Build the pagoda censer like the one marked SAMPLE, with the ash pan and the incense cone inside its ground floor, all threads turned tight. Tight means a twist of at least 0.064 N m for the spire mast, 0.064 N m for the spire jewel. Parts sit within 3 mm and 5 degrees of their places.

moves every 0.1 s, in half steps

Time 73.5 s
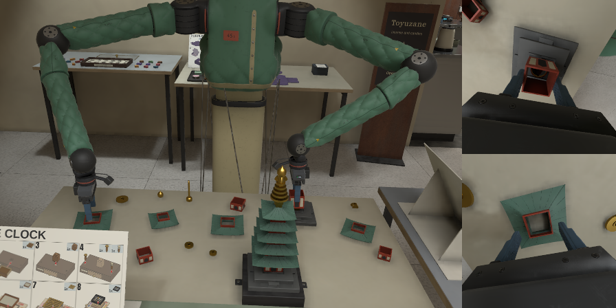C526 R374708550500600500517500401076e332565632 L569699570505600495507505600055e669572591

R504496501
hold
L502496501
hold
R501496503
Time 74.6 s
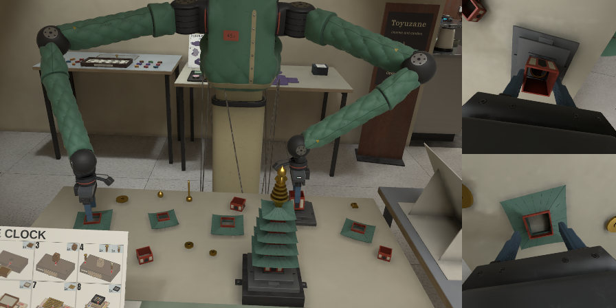C526 R375709550500600500517500401076e333566632 L569701570505600495507505600055e668573591

R501508503 L501504503
R501508503 L499500504
R501506503 L499498502501500503500
R501506503 L502500501503500503500
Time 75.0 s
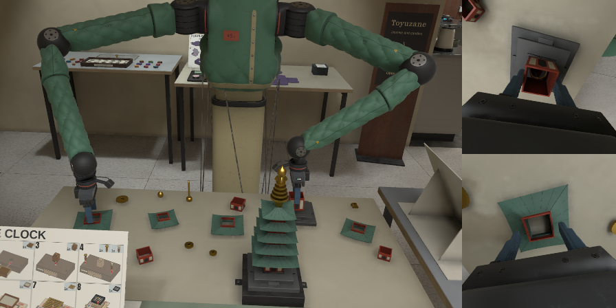C526 R374712550500600500517500401076e333567631 L569702570504600495507505600055e668574591

R501508503 L504500499507500504500
R501508503 L504500499506500506500
R501508503 L504500499504500506500
R501506503 L502500501
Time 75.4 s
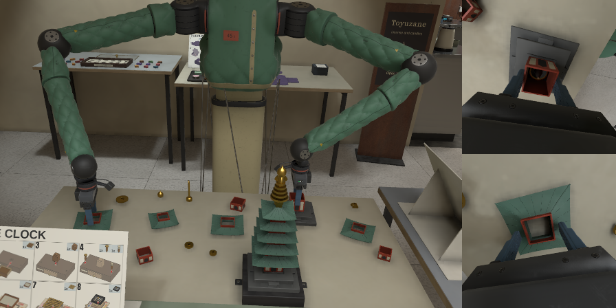C526 R374714550500600500517500401076e334568630 L570703569501600499507501600055e669573592

R502504501
R502500501 L501498503
hold
R501496503498500499470
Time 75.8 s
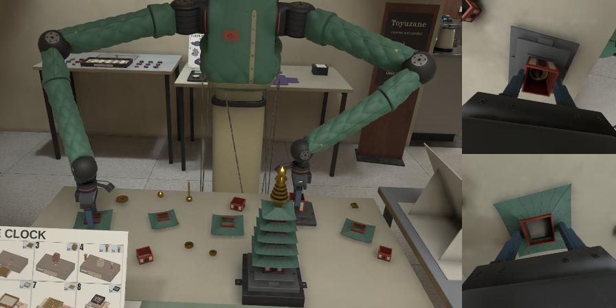C526 R374715550500600500517500401076e334569629 L570703569500600500507500600055e669573591

hold
R501496503500500500500
hold
hold
hold
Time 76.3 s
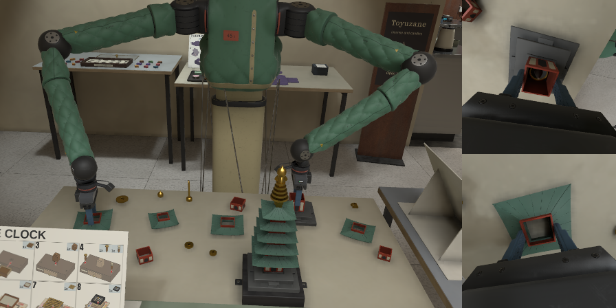C526 R374716550500600500517500401058e334569630 L570703569500600500507500600055e669573592

R506480502 L501498503500500500511
R516468503
R545466504e509492480
R579468509e514494469
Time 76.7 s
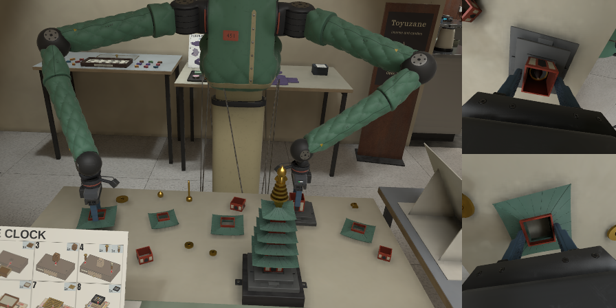C526 R381711551500600500517500401058e334567630 L569703569501600500507500600066e669573592

R606468511502502501500e522502459
R620470512502504501500e529508449 L504496501
R630472513499504502500e536512440 L502476501
R630474515499504502500e538516441 L503458499
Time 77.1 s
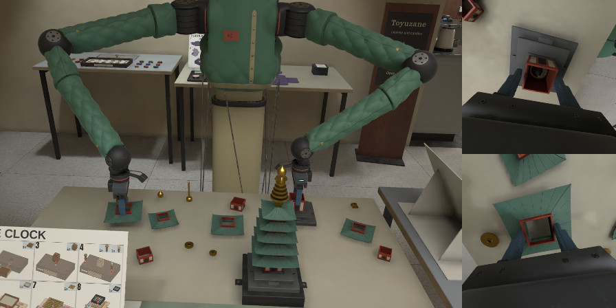C526 R407705553499600500514500401058e338567622 L570700569500600500507500600066e670572592

R630474515502504501500e544518436 L513450487
R630474515502506501500e550520432 L526454473
R630474513e555520429 L545464445
R628474512500504500500e559520429 L565476424
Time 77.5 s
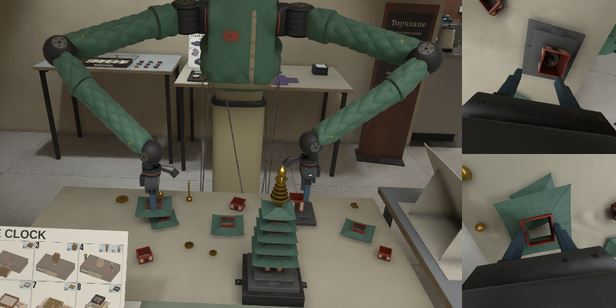C526 R436701556498600501511501401058e347570609 L577691560501600500507500600066e674565595

R628474514502506501500e566520427 L575480411
R628476514e570522428 L577484407
R628476512500504500500e576524428 L574488408
R628476514500506500500e580522429 L568488415
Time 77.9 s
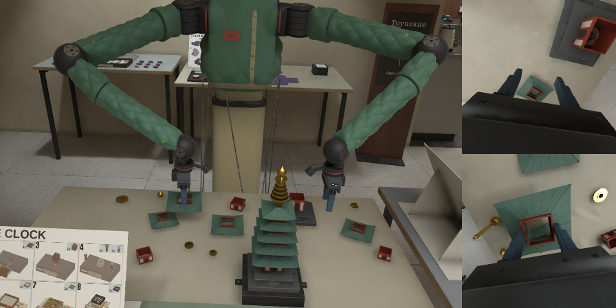C526 R464696559498600502506502400058e361574594 L593689539500600500507500600066e678559598

R625474516e586522431 L560488427
R626474514502504501500e591524433 L548490442
R624476513502506501500e596524437 L532492460
R626476514e601524441 L521492473
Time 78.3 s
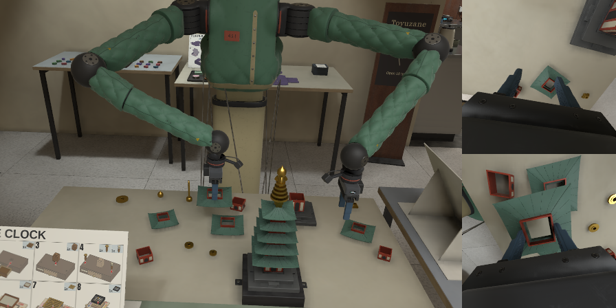C526 R493692561497600503503503400058e380579580 L603688527500600500507500600066e678558598

R623478515500504500500e604524446 L510494489
R623478515500506500500e607524451
R626476514e612522454
R622476514502504501500e614524461
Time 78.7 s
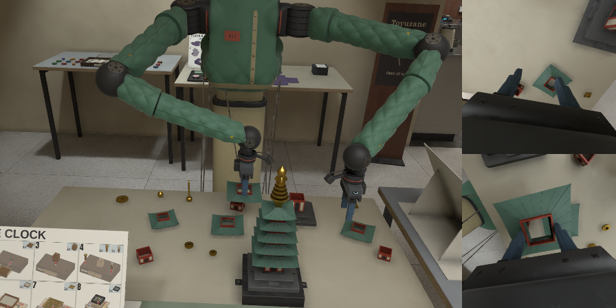C526 R521688564496600504499504400058e403583569 L604687526500600500507500600066e678558598

R626476514502506501500e617520464
R626480514500506500500e621520470
R626480514500504500500e621524478
R623482515500504500500e621522485
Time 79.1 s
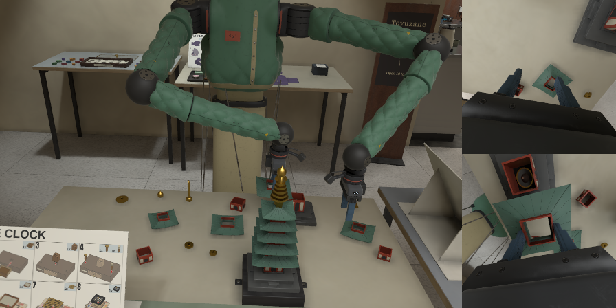C526 R549684567495600505495505400058e429588562 L604687526500600500507500600066e678558598

R617486515e617518490
R603492513501502498500e604518496
R573508509
R538524506
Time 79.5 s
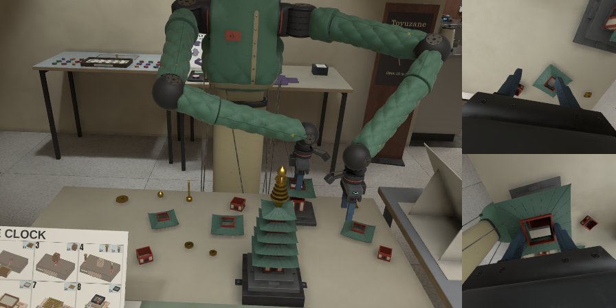C526 R569686569496600506494505400058e450591561 L604687526500600500507500600066e678557598

R515532505
R501528503
R496514501
hold
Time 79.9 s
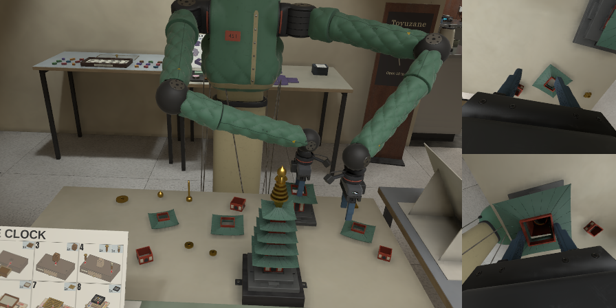C526 R570691569496600506494505400058e453595563 L604687526500600500507500600066e678557598

R499496502
hold
hold
hold
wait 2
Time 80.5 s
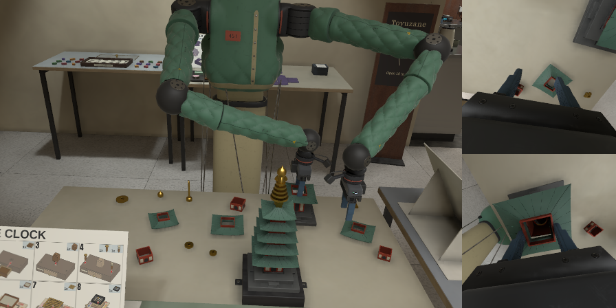C526 R570691569496600506494505400058e453595563 L604687526500600500507500600066e678557598

R497494501
R496494501 L495494503
R495496503
hold
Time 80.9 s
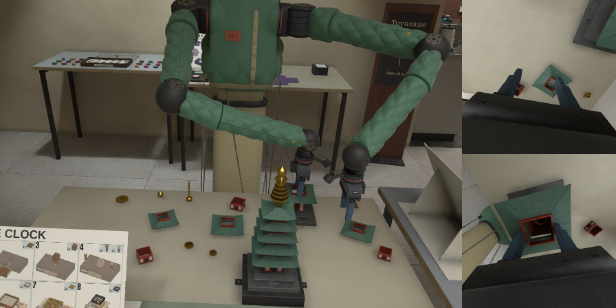C526 R570691569496600506494505400058e452595563 L604687526500600500507500600066e678557598

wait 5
R497496501
R497502501
R497506501499500502500
R497504501
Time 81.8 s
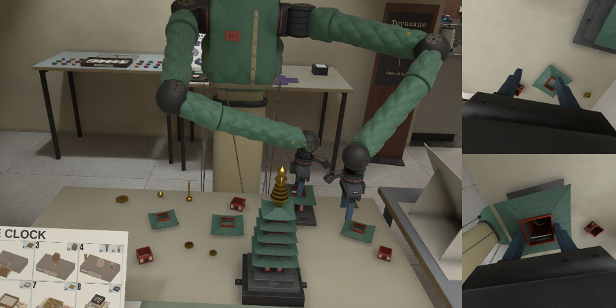C526 R570693569495600505494505400058e453596563 L604687526500600500507500600066e678557598

R497500503498500499500
R496498505
R496498505497500497500
R497498503495500496500
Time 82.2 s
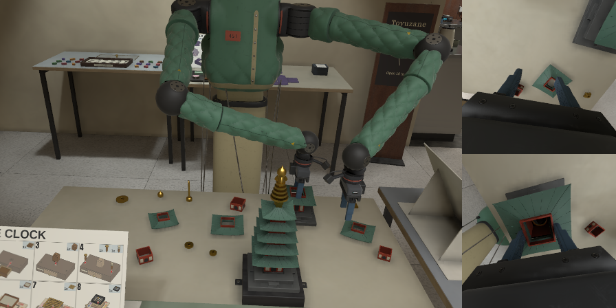C526 R569694569496600504494504400058e452597563 L604687526500600500507500600066e678557598

R497500501494500494500
R499498502494500494500
R499498502495500496500
R499500502
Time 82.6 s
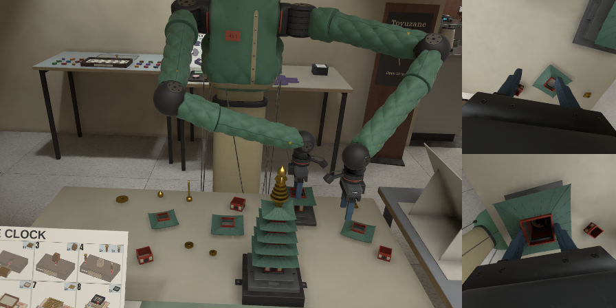C526 R569695569500600500494500400058e450597563 L604687526500600500507500600066e678557598

hold
hold
hold
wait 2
R497496503500500500511
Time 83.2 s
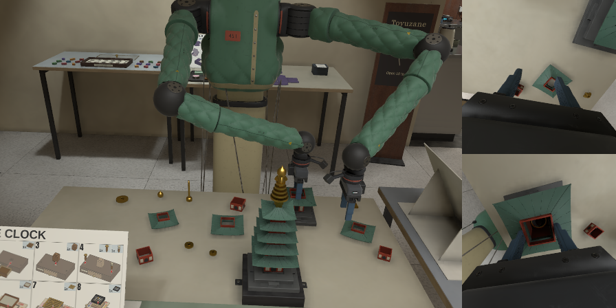C526 R569695569500600500494500400058e450597564 L604687526500600500507500600066e678557598

hold
hold
R499498502
R499494502
R497472501e502486494
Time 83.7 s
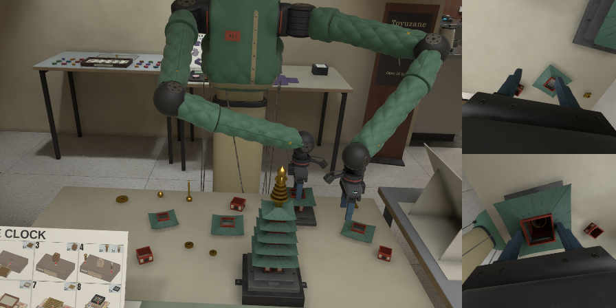C526 R569695569500600500494500400069e450597564 L604687526500600500507500600066e678557598

R492454499e497474491 L497492503
R472456489e478474491 L492476504
R448470479500498500495e453480495 L484462511500502500500
R414482459500494500500e429476498 L455466527
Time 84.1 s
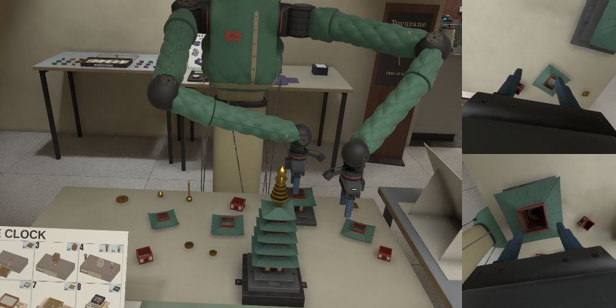C526 R564687566500600499494499400069e444591562 L602683527500600500507500600066e679556598

R392492450500490500500 L424476545500504500503
R379500444500488500500 L401490558500508500500
R381504444500488500500 L390500565500510500500e456516454
R383506445500488500500e415476514 L387504568500510500500e448518447
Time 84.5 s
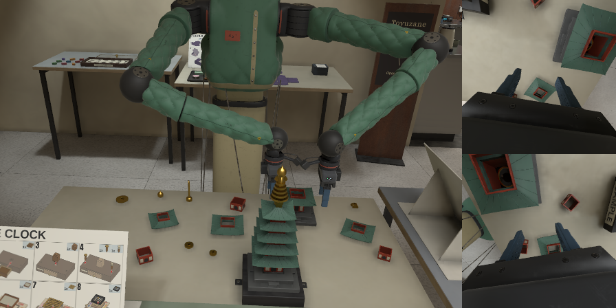C526 R539687554501600499503499400064e421585563 L582681538500600499512501599069e674556593

R383506445500486500500 L387506570500510500500e444520446
R385504446500486500500 L388506571502510501500
R381506444499488502500 L387506570502510501500
R383508445499488502500 L387508568500510500500e424536444
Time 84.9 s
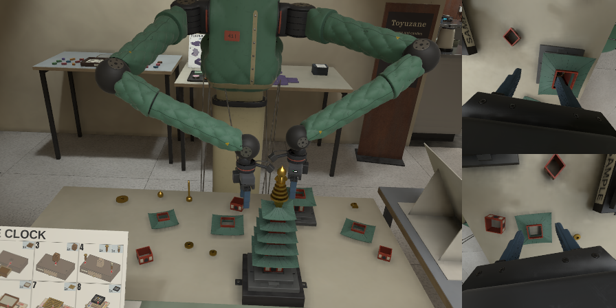C526 R514689542500600499513499401064e402580568 L558683553500600500520500598069e661561582

R380508442500486500500 L387512570500510500500e412534440
R381506444500486500500 L387514568500510500500
R381508444500488500500e448484525 L387516568500510500500
R383510445500488500500 L387522568499510502500
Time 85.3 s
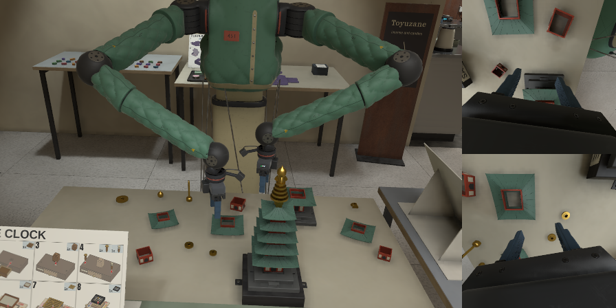C526 R487691529501600500523500403064e386575575 L533686568501600500527500596069e642569570

R383508445499488502500 L394528566499510502500
R387508446499488502500 L418538551500508500500e413552471
R384510443500486500500 L439548539500506500500e427546480
R387512446500486500500 L468560521500504500500
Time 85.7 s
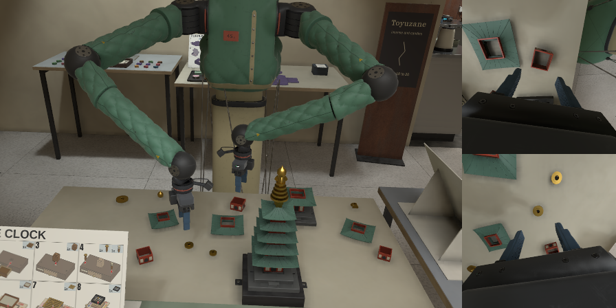C526 R465694517500600500531500405064e375573582 L515694578501600500533500595069e623581563

R386514444499488502500e479508518 L488564511
R393516446499490502500e490512511 L501554504
R405520454498492499500e495518509 L504534501
R434532470498496499500e508528501 L504516501
